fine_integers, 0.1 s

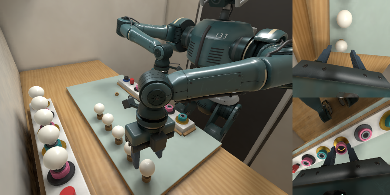R 330 -54 915, 0 -1 -100, 26 96 0, 35. L 597 206 937, 0 0 -100, -99 13 0, 60. Base. Camera 775 403 1287, -54 -66 -52, -80 60 5
33044,-5427,91534,4153,31120,-81,3477,59711,20595,93719,-20664,23629,-37,5987,0,0,0

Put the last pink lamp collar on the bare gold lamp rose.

33045,-5427,91034,4158,31125,-67,2493,59711,20584,93724,-20662,23629,-36,5987,0,-15,-1
